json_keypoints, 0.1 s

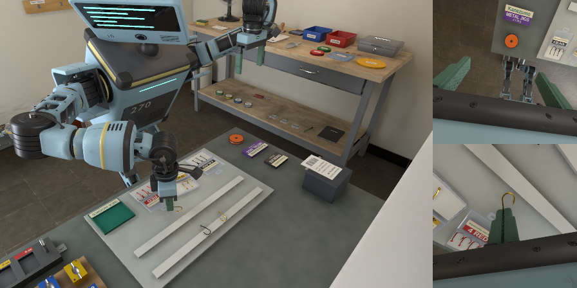R 546 -258 46, 0 1 -100, 81 -59 0, 1. L 429 228 317, 0 0 -100, 0 -100 0, 110. Base. Camera 1045 -602 687, -56 60 -57, 72 69 2
{"right": {"points": [545.5, -258.7, 165.8, 537.0, -251.6, 45.9, 554.2, -264.3, 45.8]}, "left": {"points": [429.2, 227.6, 437.4, 429.3, 162.5, 317.4, 429.2, 292.5, 317.3]}, "base": [0.0, 0.0, 0.000]}

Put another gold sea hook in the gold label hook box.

{"right": {"points": [535.7, -239.9, 165.8, 525.6, -237.4, 45.9, 545.3, -240.9, 45.8]}, "left": {"points": [429.0, 227.5, 437.3, 429.0, 162.5, 317.3, 428.9, 292.5, 317.3]}, "base": [-0.1, 0.0, 0.000]}
